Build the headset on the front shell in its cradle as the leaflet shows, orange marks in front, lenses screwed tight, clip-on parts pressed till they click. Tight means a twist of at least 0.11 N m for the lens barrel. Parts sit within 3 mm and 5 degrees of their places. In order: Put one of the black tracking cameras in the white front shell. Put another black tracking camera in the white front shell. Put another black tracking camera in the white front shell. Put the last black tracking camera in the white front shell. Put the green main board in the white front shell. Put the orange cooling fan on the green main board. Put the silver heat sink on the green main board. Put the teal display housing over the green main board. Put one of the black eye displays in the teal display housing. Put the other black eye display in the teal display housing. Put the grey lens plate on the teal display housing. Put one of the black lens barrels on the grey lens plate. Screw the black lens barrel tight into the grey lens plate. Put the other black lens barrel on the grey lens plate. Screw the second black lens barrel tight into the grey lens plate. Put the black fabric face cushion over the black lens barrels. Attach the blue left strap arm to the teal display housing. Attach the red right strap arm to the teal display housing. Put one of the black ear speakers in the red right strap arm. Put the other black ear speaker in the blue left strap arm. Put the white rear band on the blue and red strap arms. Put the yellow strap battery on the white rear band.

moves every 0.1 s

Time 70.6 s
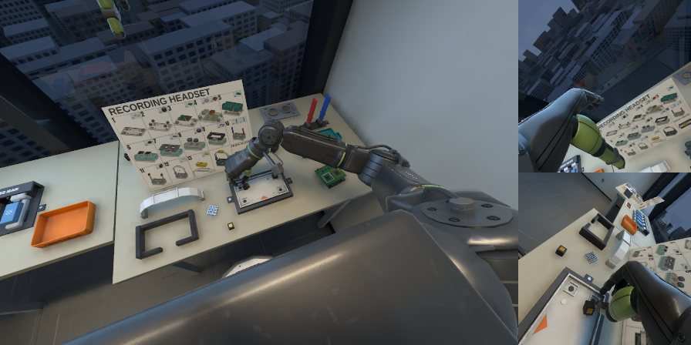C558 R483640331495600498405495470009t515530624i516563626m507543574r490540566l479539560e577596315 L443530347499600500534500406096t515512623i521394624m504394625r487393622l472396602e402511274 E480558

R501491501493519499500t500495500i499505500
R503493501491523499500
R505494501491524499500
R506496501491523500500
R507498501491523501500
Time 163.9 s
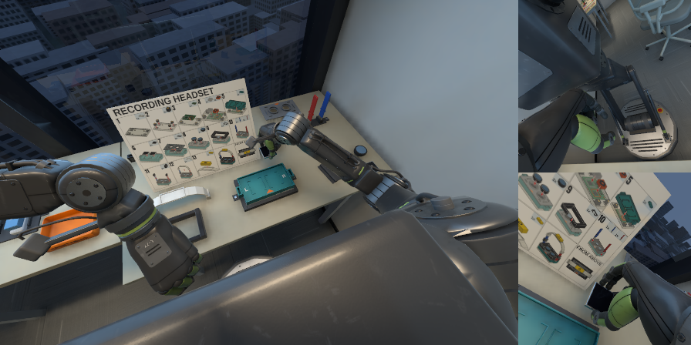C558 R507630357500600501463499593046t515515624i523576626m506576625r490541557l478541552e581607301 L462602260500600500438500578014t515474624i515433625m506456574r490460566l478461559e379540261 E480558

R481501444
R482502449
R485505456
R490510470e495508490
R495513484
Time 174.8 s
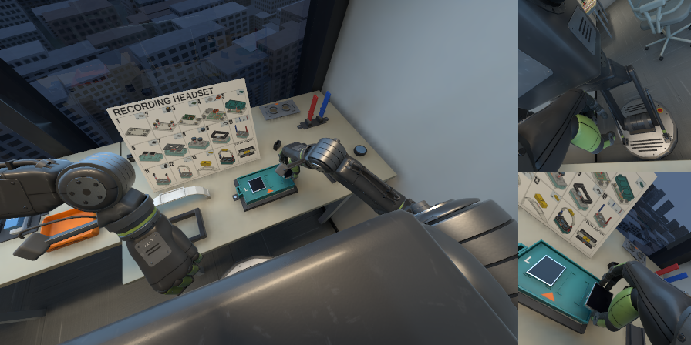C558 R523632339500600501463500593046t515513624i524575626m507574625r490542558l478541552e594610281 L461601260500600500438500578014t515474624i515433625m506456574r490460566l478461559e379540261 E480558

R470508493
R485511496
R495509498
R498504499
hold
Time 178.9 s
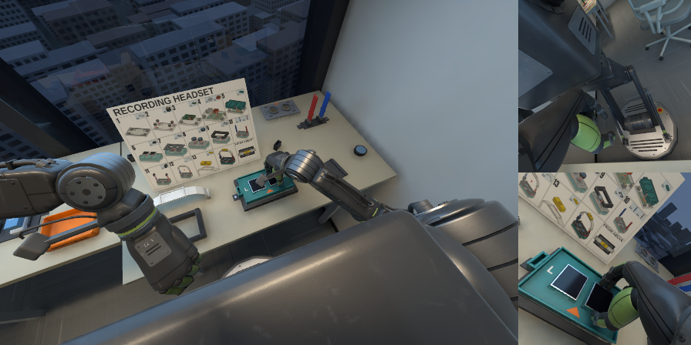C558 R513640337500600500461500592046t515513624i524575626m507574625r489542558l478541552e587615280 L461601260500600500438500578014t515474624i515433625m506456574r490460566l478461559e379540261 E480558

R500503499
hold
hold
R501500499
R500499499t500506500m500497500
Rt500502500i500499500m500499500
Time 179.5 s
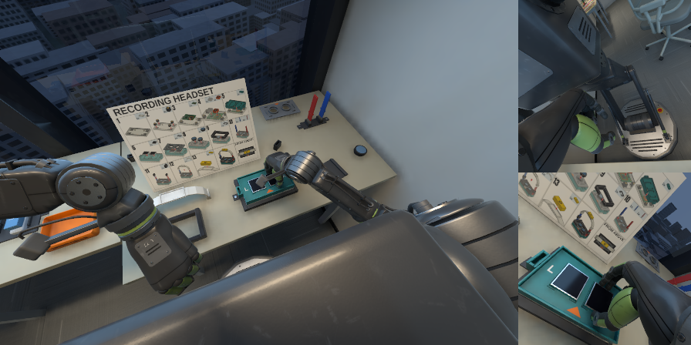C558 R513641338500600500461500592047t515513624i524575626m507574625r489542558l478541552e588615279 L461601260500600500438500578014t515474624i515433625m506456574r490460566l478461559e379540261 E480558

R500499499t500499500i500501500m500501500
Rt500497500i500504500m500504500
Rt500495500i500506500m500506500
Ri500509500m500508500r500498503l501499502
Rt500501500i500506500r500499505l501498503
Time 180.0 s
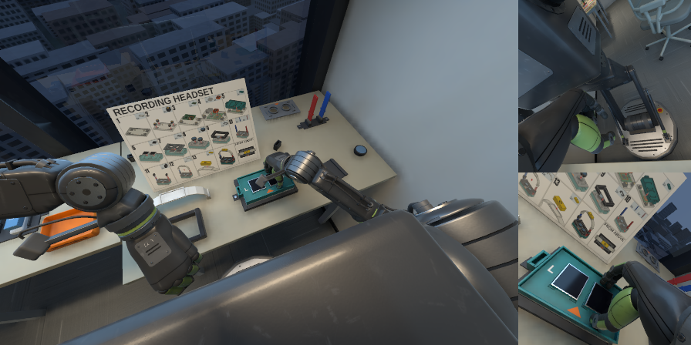C558 R513641337500600500461500592055t515509624i524579626m507579625r490542558l478541552e587615279 L461601260500600500438500578014t515474624i515433625m506456574r490460566l478461559e379540261 E480558

Ri500502500m500505500l500499505
Rr500500504
Rl500500503
R500497499m499503500r500500502
R501488499r500500502
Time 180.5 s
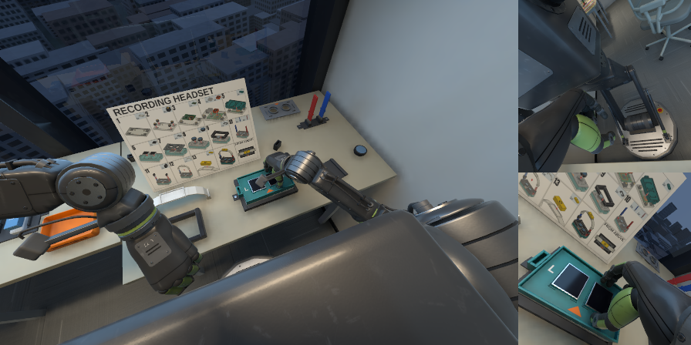C558 R513641337500600500461500592058t515511624i524583626m506584625r490541564l478539558e587615279 L461601260500600500438500578014t515474624i515433625m506456574r490460566l478461559e379540261 E480558

R502479502t500494500i500506500m500507500l501500501
R506471512t500482500i500518500m500517500r500499501
R511468522t500478499i499519500m500520500
R517475532
R520486538i500506498
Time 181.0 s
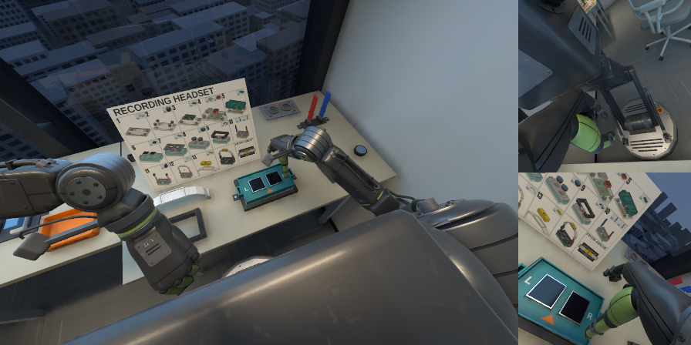C558 R518627347500600500461500592096t515489623i523603625m506605625r490540566l479539559e588611289 L462601260500600500438500578014t515474624i515433625m506456574r490460566l478461559e379540261 E480558

R520494538
R519498534
R514499526
R509498517
R504499508
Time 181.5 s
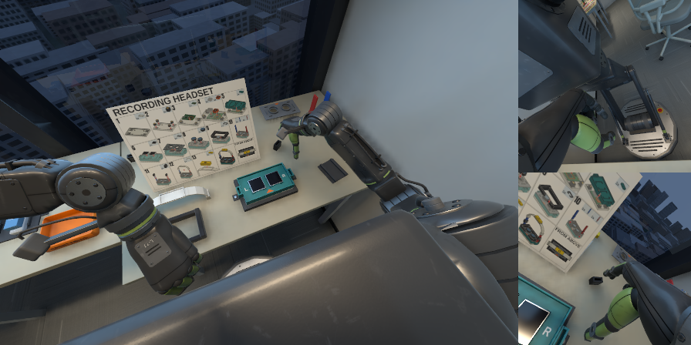C558 R526626362500600500461500592096t515488623i524602625m506606625r490540566l479539559e590606295 L461601260500600500438500578014t515474624i515433625m506456574r490460566l478461559e379540261 E480558

R502499503
hold
hold
hold
B501500500
B507498501
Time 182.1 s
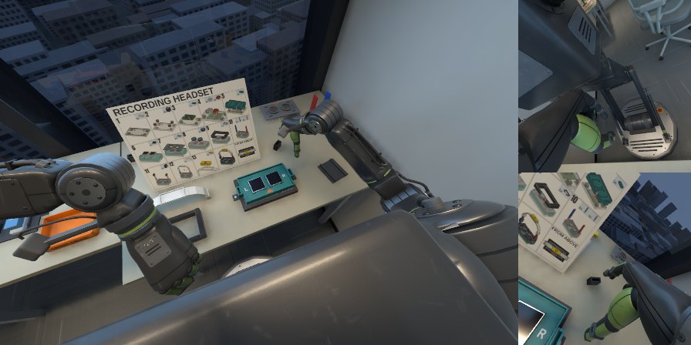C558 R527626364500600500461500592096t515488623i524602625m506606625r490540566l479539559e590606295 L461601260500600500438500578014t515474624i515433625m506456574r490460566l478461559e379540261 E480558

B517494502
B529490502
B539487503
B546484504
B550483505
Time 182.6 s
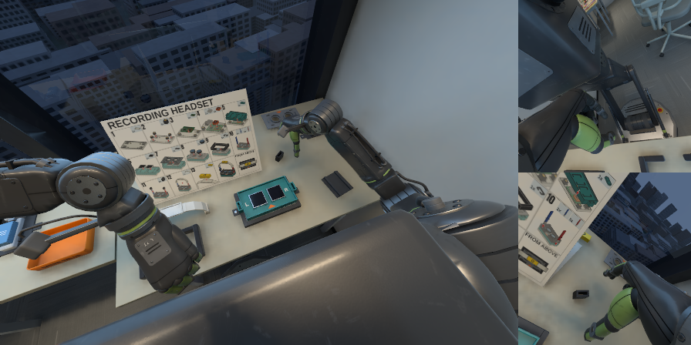C558 R526626365500600501461499592096t515488623i524602625m506606625r490540566l479539559e590606299 L461601260500600500438500578014t515474624i515433625m506456574r490460566l478461559e379540265 E480558

B552483505
B552483504
B548484504
R500498498 B541486504
B533489503
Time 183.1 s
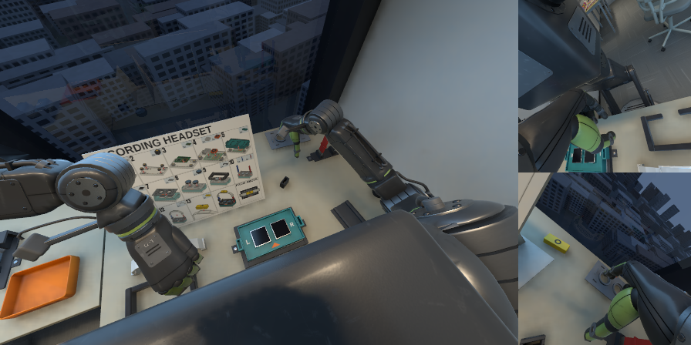C558 R527626364500600500461500592096t515488623i524602625m506606625r490540566l479539559e590606296 L462601259500600500438500578014t515474624i515433625m506456574r490460566l478461559e379540262 E480558

B523492502
B511496501
hold
hold
hold
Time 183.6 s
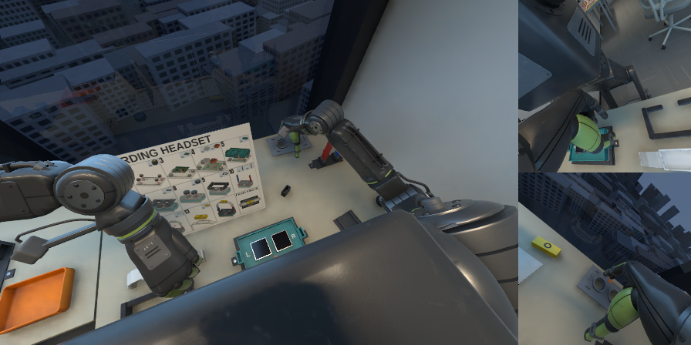C558 R527626363500600500461499592096t515488623i524602625m506606625r490540566l479539559e591606294 L462601259500600500438500578014t515474624i515433625m506456574r490460566l478461559e379539260 E480558

hold
hold
hold
hold
hold
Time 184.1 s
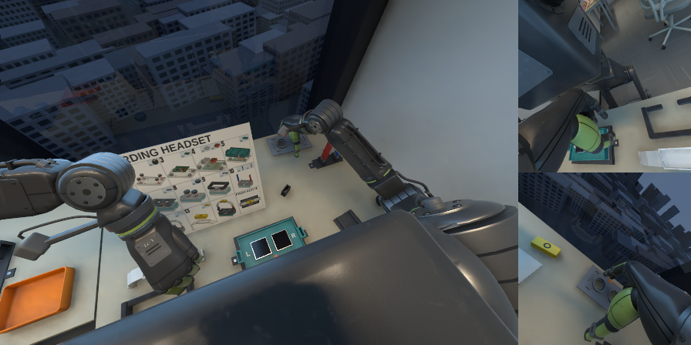C558 R527626364500600500461500592096t515488623i524602625m506606625r490540566l479539559e590606295 L461601260500600500438500578014t515474624i515433625m506456574r490460566l478461559e379540260 E480558

hold
hold
hold
hold
hold
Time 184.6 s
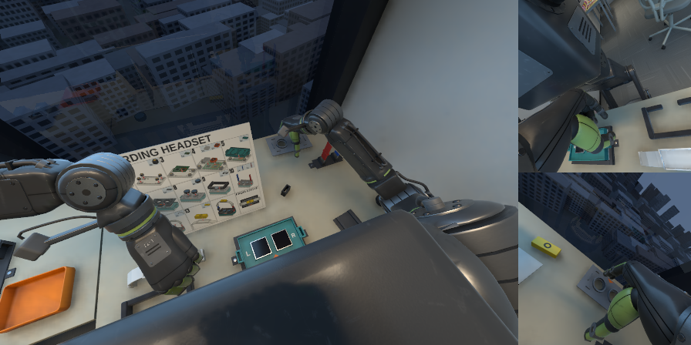C558 R527626364500600500461500592096t515488623i524602625m506606625r490540566l479539559e590606295 L461601260500600500438500578014t515474624i515433625m506456574r490460566l478461559e379540261 E480558

hold
hold
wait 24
R503504512500502500500
R507509527500503500500
R510516542500505500500
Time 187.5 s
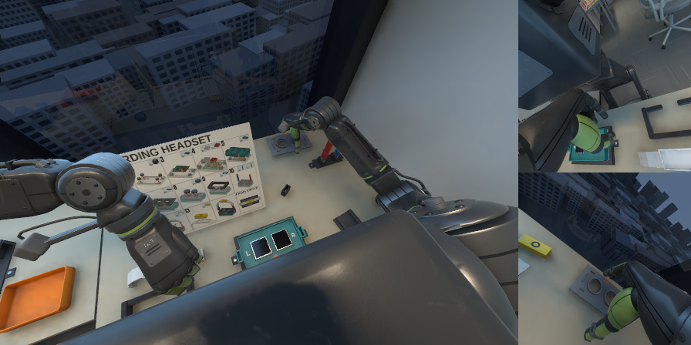C558 R529629373500600500464500593096t515488623i524602625m506606625r490540566l479539559e589605297 L461601260500600500438500578014t515474624i515433625m506456574r490460566l478461559e379540261 E480558

R512521549501506500500
R510521537501505500500
R506516520501503500500
R502509507
R501503501
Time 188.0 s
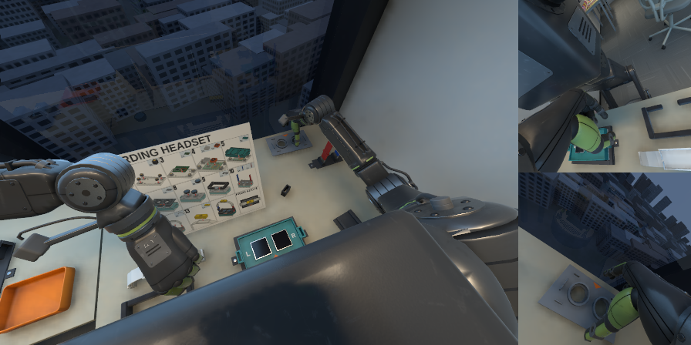C558 R532638386500600500470500595096t515488623i524602625m506606625r490540566l479539559e583605302 L462601259500600500438500578014t515474624i515433625m506456574r490460566l478461559e379540260 E480558

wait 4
R499499499
hold
R499498499
hold
hold
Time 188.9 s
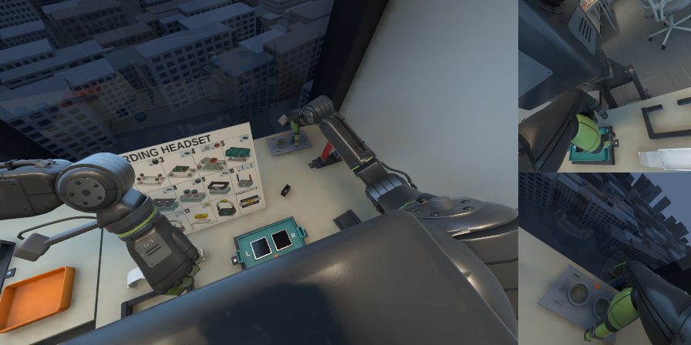C558 R532638387500600501470499595096t515488623i524602625m506606625r490540566l479539559e583605302 L462601260500600500438500578014t515474624i515433625m506456574r490460566l478461559e379540261 E480558

hold
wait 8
R500506499
R499514499501501500500
R499523498
R500525499
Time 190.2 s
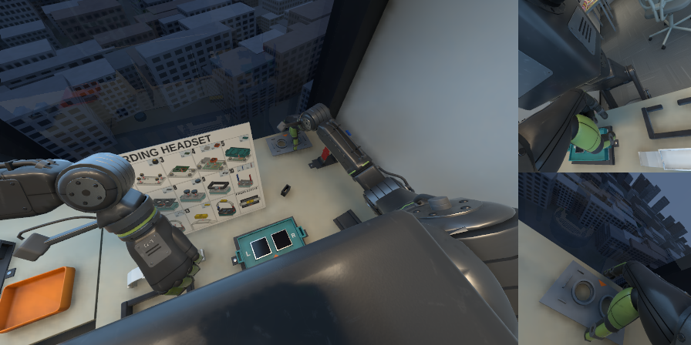C558 R532644387500600501471499596096t515488623i524602625m506606625r490540566l479539559e582607300 L462601260500600500438500578014t515474624i515433625m506456574r490460566l478461559e379540261 E480558

R500519499
R499510499
R500503499
Rt500511502i500502500m500495500
hold
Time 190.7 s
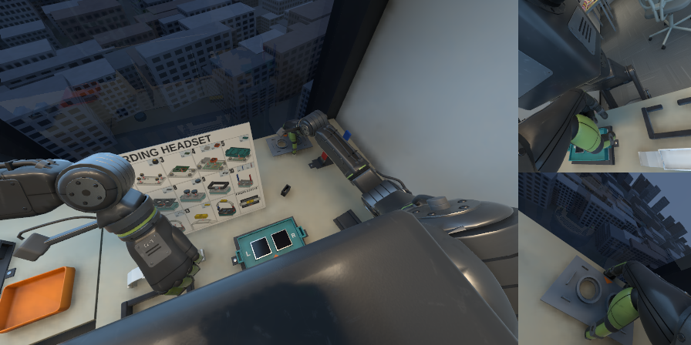C558 R532650387500600501470499596096t515492624i524604625m506604625r490540566l479539559e581609299 L462601260500600500438500578014t515474624i515433625m506456574r490460566l478461559e379540261 E480558

R500499499t500504501m500495500
Rt500505501i500496501m500498500
Rt500509502i500494502m500495501r500501498l500500498
R500501499t500511502r500500497
R500502499i500495502m500495501l501500497
R500502499r500500497
Rr500500497l501501498
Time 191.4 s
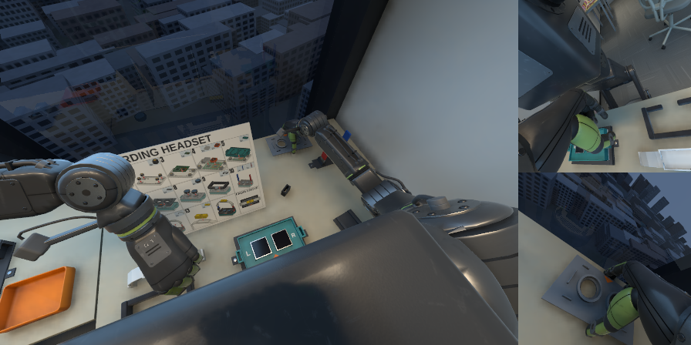C558 R532650387500600502471498596096t515493624i524604625m506604625r490540563l479539556e581609299 L462601260500600500438500578014t515474624i515433625m506456574r490460566l478461559e379540261 E480558

Rl500500498
Rr500500497l500500498
R500500499500500500500
R500491498500496500500r500501498l500501498
R501479496500490500500
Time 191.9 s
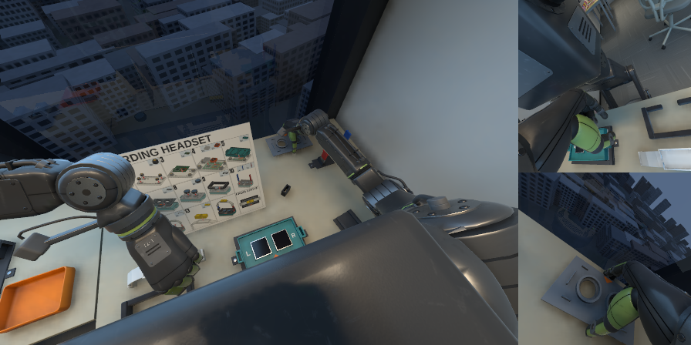C558 R532648386500600502466498594096t515493624i524603625m506604625r490541559l478540553e581608299 L462601260500600500438500578014t515474624i515433625m506456574r490460566l478461559e379540261 E480558

R502467489500480501500
R504463479500471501500r500501499l500501499
R506469468500467500500
R507478460500465500500
R507487456499465500500
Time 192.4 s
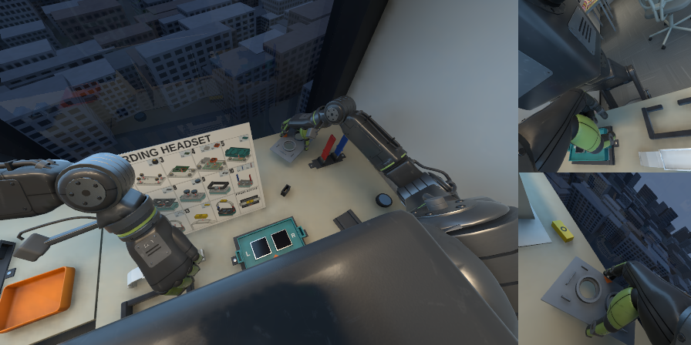C558 R534634372499600502421498562096t515493624i524603625m506604625r490542558l478541552e597598298 L461601260500600500438500578014t515474624i515433625m506456574r490460566l478461559e379540261 E480558

R507491454499465500500
R508493454499465501500
R507494454499465501500
R506495453500465500500
R505495453500465500500
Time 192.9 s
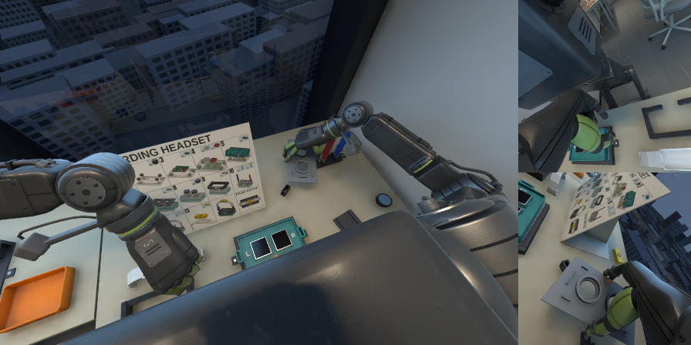C558 R538631347498600501400498501096t515493624i524603625m506604625r490542558l478541552e609589292 L461601260500600500438500578014t515474624i515433625m506456574r490460566l478461559e379540261 E480558

R501496453499466500500
R497496453499466500500
R493497453499465500500
R489497454499465500500
R484497455499465500500
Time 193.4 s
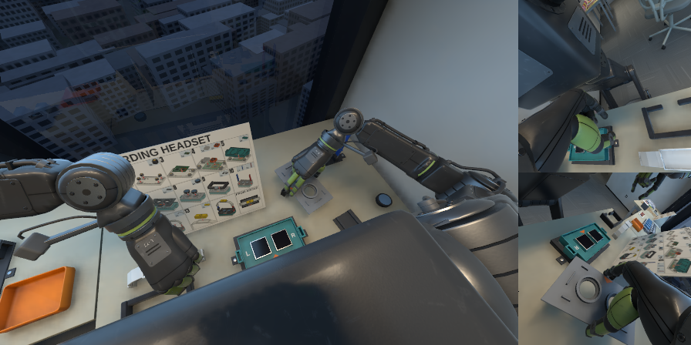C558 R535629323498600500420498440096t515493624i524603625m506604625r490542558l478541552e610587292 L461601260500600500438500578014t515474624i515433625m506456574r490460566l478461559e379540261 E480558

R480498457499465500500
R476498459499466500500t502510502i499496501r500501499
R474498460500466500500
R473498461500466500500e467511526
R473499462500466500500e466501533
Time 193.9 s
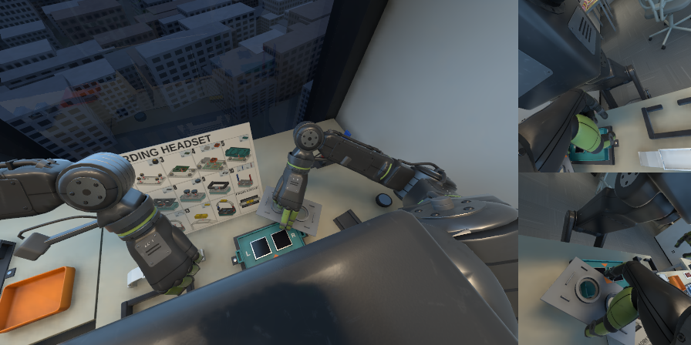C558 R522629301499600499473499404096t516492624i523602625m506603626r490542557l478541552e596596302 L461601260500600500438500578014t515474624i515433625m506456574r490460566l478461559e379540261 E480558

R474500462500466500500t499511502e461499534
R474500462499467500500e454500532
R476502464499469500500e452499528
R480504469499473500500e454498522
R487509479500483500500e469496515
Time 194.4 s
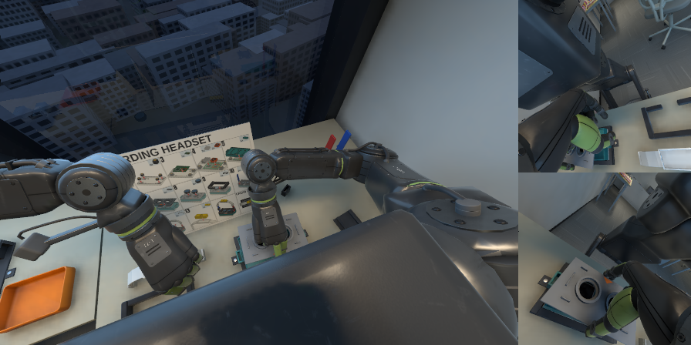C558 R510631283501600499530499405096t515492624i523602625m506603626r490542557l478541552e572595318 L462601260500600500438500578014t515474624i515433625m506456574r490460566l478461559e380540261 E480558

R493512488500492500500e485495509
R498509495499497500500e494497503
R500503498
R501500499500500501500
hold
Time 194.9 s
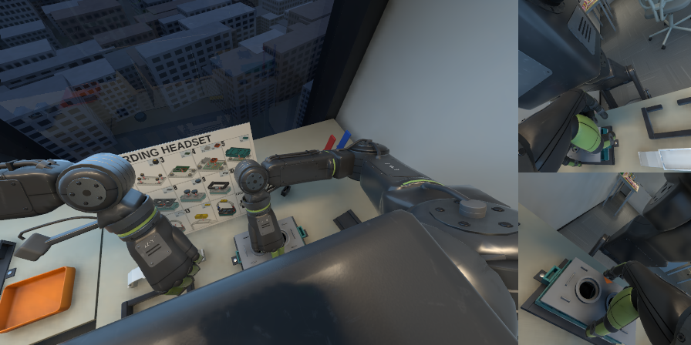C558 R508635281500600499534499406096t515492624i523602625m506603626r490542557l478541552e567594320 L462602260500600500438500578014t515474624i515433625m506456574r490460566l478461559e379540261 E480558

R500499499
hold
R501500500500500499500
R502502500500500496500
R503504500501500493500e491496506
R502505500e492493507
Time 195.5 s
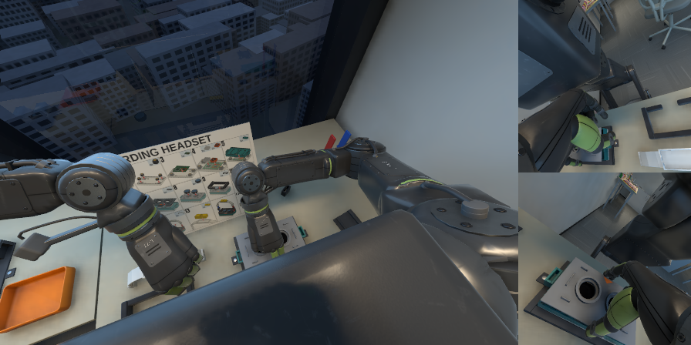C558 R509636281507600499534497406096t515492624i523602625m506603626r490542557l478541552e565594321 L462601260500600500438500578014t515474624i515433625m506456574r490460566l478461559e379540261 E480558

R501506500501500498500t500512502i500498500e496494505
R501505500
R501504500
R501504499
R500503499
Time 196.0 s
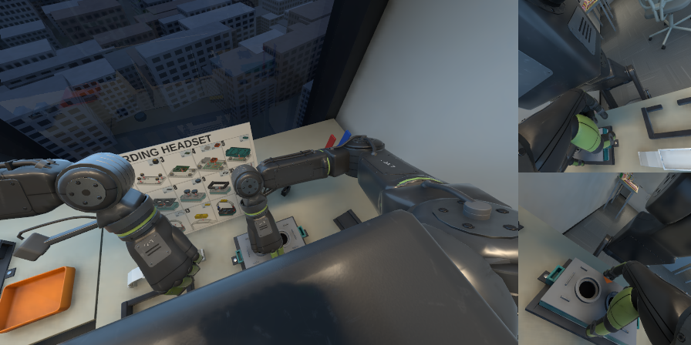C558 R509639282508600500534497406096t515492624i523602625m506603626r490542557l478541552e565593322 L462601260500600500438500578014t515474624i515433625m506456574r490460566l478461559e379540261 E480558

R500502499
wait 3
Rt500508501m500497500
Rt500503500i500499500m500499500
Rt500499500i500501500m500501500
Rt500497500i500502499m500502500
Rt500497499
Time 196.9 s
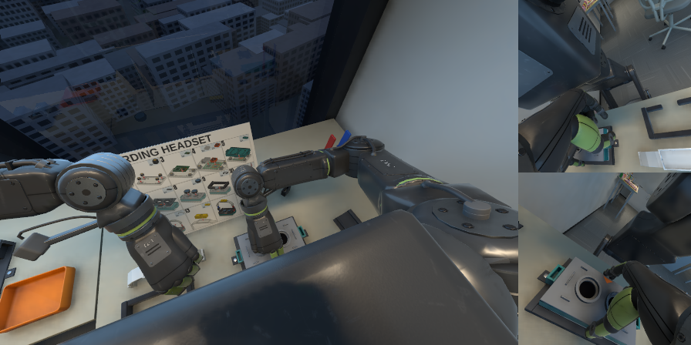C558 R509640281508600500534497406096t515490623i524603625m506605625r490542557l478541552e565593322 L462601260500600500438500578014t515474624i515433625m506456574r490460566l478461559e379540261 E480558

Rt500498500m500501500
hold
hold
Ri500502499
R500499500
Ri500503499
hold
hold
hold
hold
Ri499502499
hold
hold
Ri500502499
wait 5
Ri501503499
hold
hold
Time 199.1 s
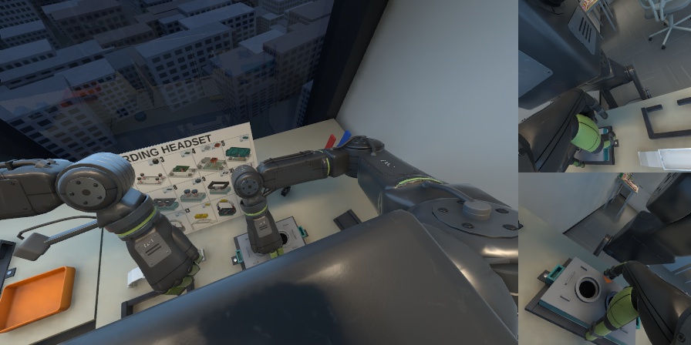C558 R509639282508600500534497406096t515488623i524604625m506605625r490542557l478541552e565593322 L462601260500600500438500578014t515474624i515433625m506456574r490460566l478461559e379540261 E480558

hold
Ri499500500
hold
hold
hold
Ri501500500
hold
hold
hold
hold
hold
hold
Ri499500500
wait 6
Ri500500499
Ri501500499
hold
hold
hold
hold
R501499500i500503499
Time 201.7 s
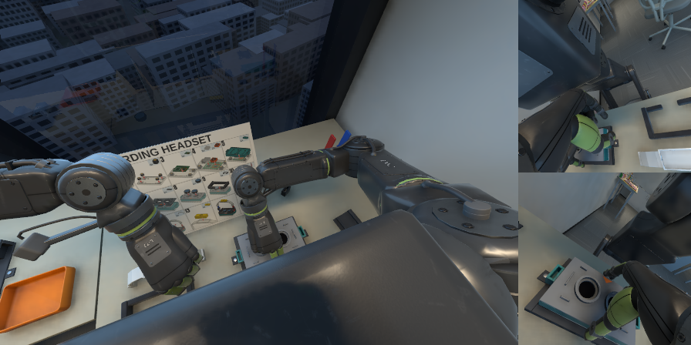C558 R509639282508600500534497406096t515488623i524603625m506605625r490542557l478541552e565593322 L462601260500600500438500578014t515474624i515433625m506456574r490460566l478461559e379540261 E480558

R501495500
R501490499
R500491497t500498499r500499501l500499501
R500494497t500499500r500498503l501498503
R500496497m500501500r500498507l501498503
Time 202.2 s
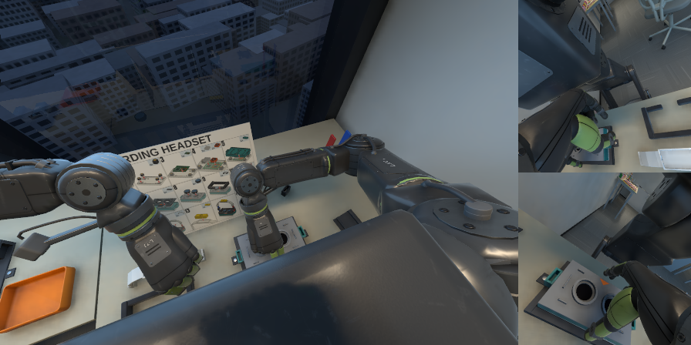C558 R509636281508600500534497406096t515487623i524604625m506605625r490541558l478540553e564592322 L462601260500600500438500578014t515474624i515433625m506456574r490460566l478461559e379540261 E480558

Rl501499505
Rt500501500
Rt500511502i500495501m500494500r500500503l500500504
Rt500517502i500489501m500488500
Rt500516501i500491500m500489500
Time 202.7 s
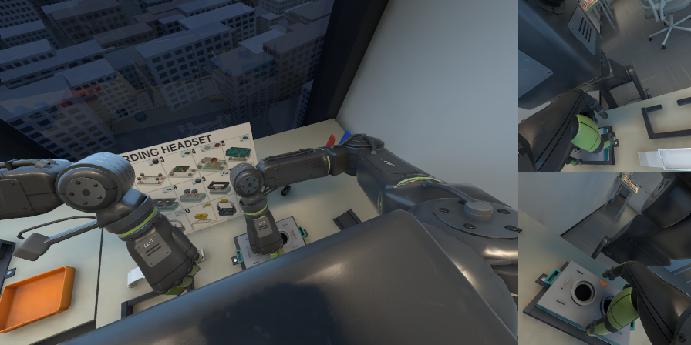C558 R509636281508600500534497406087t515497624i524597627m506600626r490540566l479539559e564592322 L462601260500600500438500578014t515474624i515433625m506456574r490460566l478461559e379540261 E480558

Rt500506500i500495499m500489500
Rt500504500i500495499m500495500
Ri500498500m500495500
Rt500502500i500497500m500497500
Rt500502500i500501500m500499500
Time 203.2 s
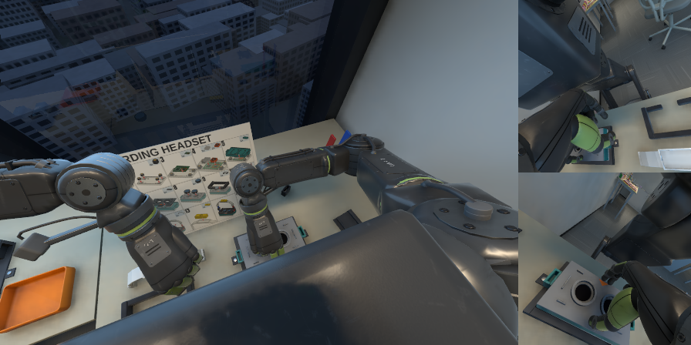C558 R509636281508600500534497406069t515506625i523590626m506589625r490540566l479539560e564592322 L462601260500600500438500578014t515474624i515433625m506456574r490460566l478461559e379540261 E480558

Rt500506500i500498500m500498500r500500498l500500498
Rt500501500i500501500m500499500r499500500l501500500
Rt500504500i500498500m500496500r500500499l500500499
R501501500t500497500m501500500r500500501l500500501
R501503500m500501500
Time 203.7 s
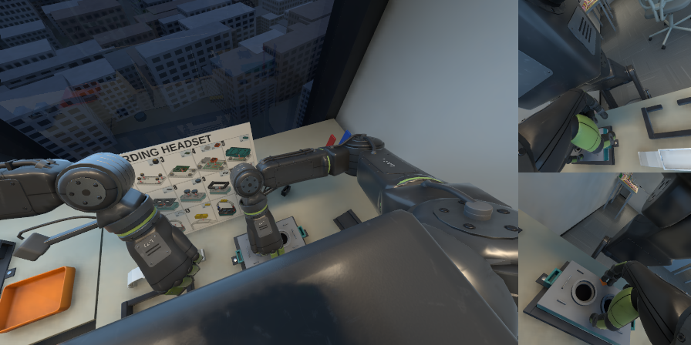C558 R509636281508600500534497406063t515509625i523588626m506586626r490540565l478539559e564592322 L462601260500600500438500578014t515474624i515433625m506456574r490460566l478461559e379540261 E480558

R501507499
R500509499
R500510500
R500513500
R501514501t499499500
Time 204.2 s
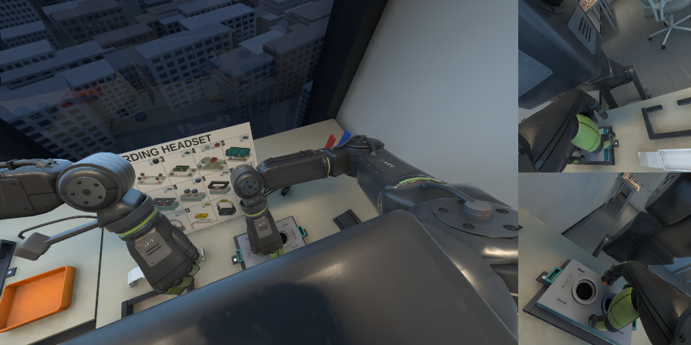C558 R509638281507600501534499406066t516507624i523587626m507588625r490540566l478539559e564593323 L461602260500600500438500578014t515474624i515433625m506456574r490460566l478461559e379540261 E480558

R501515501m500499501
hold
Rt498499500
hold
Rt497499501m499499502
hold
Lt500504501i500494501m500500504
Rt497498500 Lt500515502i500482502m499498520
Rt497498500 Lt500528501i503472501m498477542
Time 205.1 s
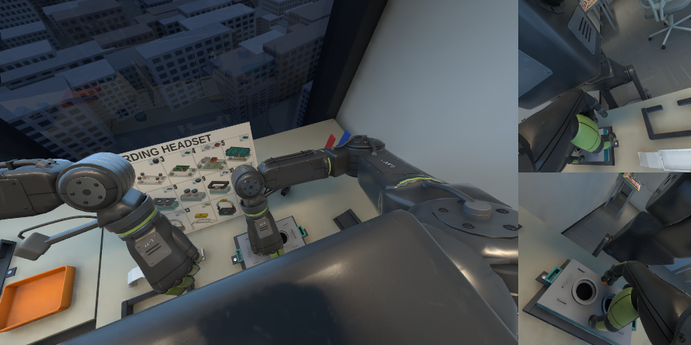C558 R509638281506600501534499406066t516507624i523587626m506588625r490540566l478539559e565593323 L461602260500600500438500578023t515479625i515425627m506457582r490460566l478461559e379540262 E480558

Rm499499502 Lt500532498i506471498m498445544
Lt500524497i504481497m500447527
Rt496498500 Li506490497m502461507
Rt496498501 Lm502483500
Rm500499503
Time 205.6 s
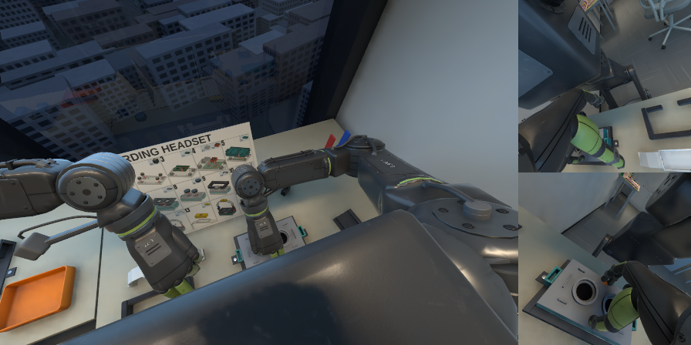C558 R509638281506600501534499406066t516506624i523587626m506587625r490540566l478539559e565593323 L461601260500600500438500578096t515512623i523397625m506396625r490460566l478461559e379540262 E480558

Lt500498501i501500500m501501500
R500509501t498500500i500501500m500499501 L493496504500497500500t500483502i500510500m500512500
R500499501t498504500i500499500m500497501r500500499l501500499 L481491510500491500500t500484502
R500495500t499503500i500499500m500498500 L467484516500484500500t501488500i500508499m500512500
R500495498t500500499i500501500m500501500 L454479520500479500500i500508499m500511500
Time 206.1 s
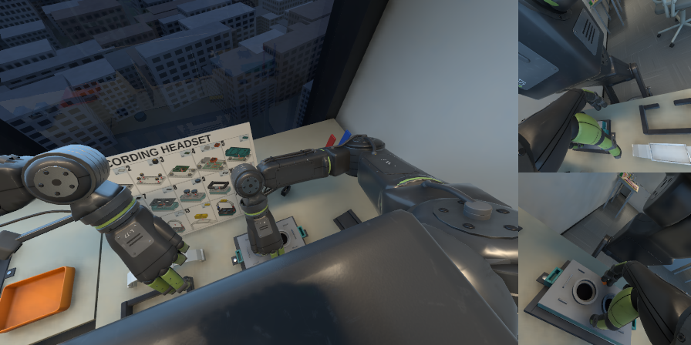C558 R509637281507600500534498406062t514509625i523587626m506585626r490540565l479539559e565592322 L454598263500600500428500569074t515497627i524408626m506407625r490460566l478461559e374539249 E480558

Rt501495499i500503499m500505499r500500501l500500501 L447476522500476500500t500500498i500504500m500505500
R501498498 L446474522500475500500t500498498i500504500m500504500
R502490500500500503500t501496500i500502500 L447474525500475501500t499500500i500503500m500503500e496498460
R503478501499500507500t500501500i500498500m500499500 L448476528499474501500t500495500i500505500m500506499r500500497l501499498e499498473
R507463502499500507500t500505500 L452478534499474501500t500498500i500501500m500501500r501500500l501500500e500497487
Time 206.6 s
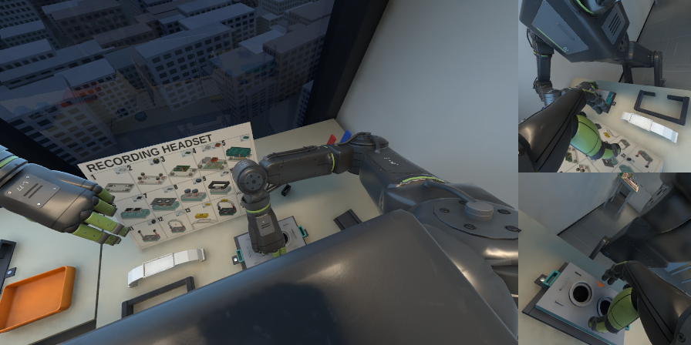C558 R510632281503600499534498406071t515504624i523590625m506590625r490540566l479539560e567590323 L425585277501600500404501528063t515494625i523416625m506416625r490460565l478461559e369540223 E480558

R512449504t500510500i500495500m500496500r500500497l500500498 L455481540500475501500t500493500i500502500m500502500r500500499l500500499
R517441506t500503500i500498500m500498500r500501500l501500500 L460485546500475501500t500499500i500498500m500498500r500500502l500500501
R522440507t500506500i500496500m500496500r500500499l500500499 L466490552500474501500l500500501
R525442508t500497500i500499500m500499500r500500501l500500501e519455512 L472494557500475501500t500502500m500498500e505491530
R527443509r500500501e523450510 L478497561500477501500e505491537
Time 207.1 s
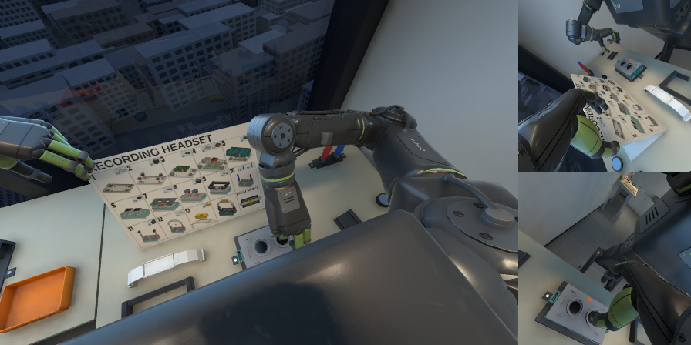C558 R519602284500600499534500406058t515512624i523584625m506585625r490540565l479539559e574573330 L403578303502600500402502481061t515491625i524415625m506415625r490460566l479461559e370537229 E480558

R526446508i500501500e522457504 L481502562500484501500e509493546
R524450507 L482509561500493501500e515496555
R519460506 L484521555
R514471504 L488537546
R509482502 L492551532
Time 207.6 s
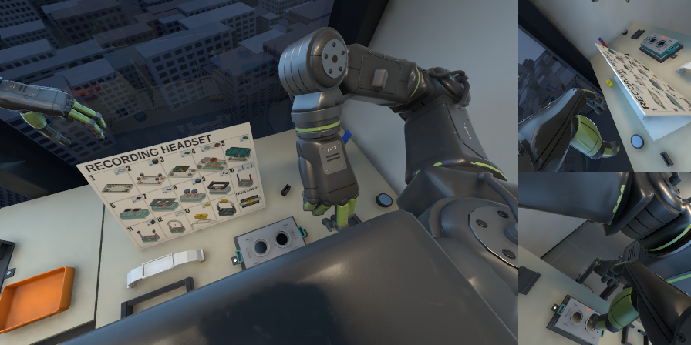C558 R530578288499600499534499406062t515509624i523585625m506585625r490540566l479539560e583556329 L392586333502600499406501467061t515491625i524415625m506415625r490460566l479461559e377538255 E480558

R505491500 L497561517e510526521
L500565506
L502565501501500501500
R500499499 L502561500
L501556499e509527510
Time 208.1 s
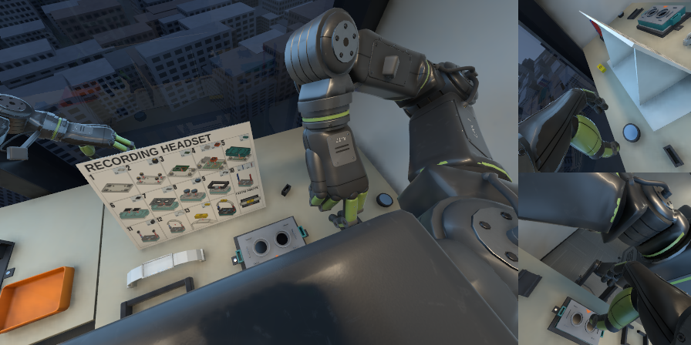C558 R531575288500600499534499406062t515509624i523585625m506585625r490540566l479539560e584554329 L391620337501600500406501467061t515491625i524415625m506415625r490460566l479461560e380554262 E480558

L502544499
L502531499
L502519499
L501508499
hold
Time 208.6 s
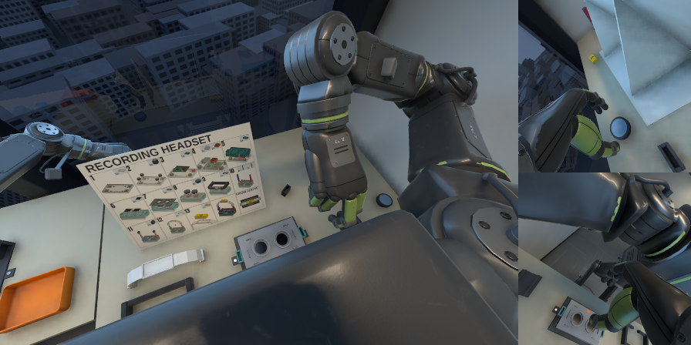C558 R531576288500600499534499406062t515509624i523585625m506585625r490540566l479539560e584555329 L391636337501600500406501467061t515491625i524415625m506415625r490460566l479461560e384562265 E480558

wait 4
R501500499
hold
hold
L502500499
R501499500 L503506498
L504513498500500501500
